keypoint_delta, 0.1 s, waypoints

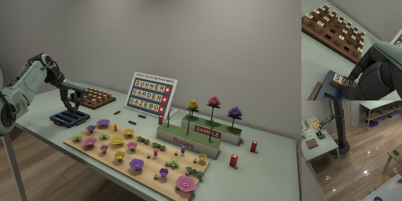R -358 400 873, 0 100 1, 62 0 79, 3, tips 20 40 148, 21 70 150, 8 54 76, -14 51 68. Camera 445, 1 38 93, 100 -3 0

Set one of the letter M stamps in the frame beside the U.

R500504500503500503497500497t501513496i502487496m500500500r500499501
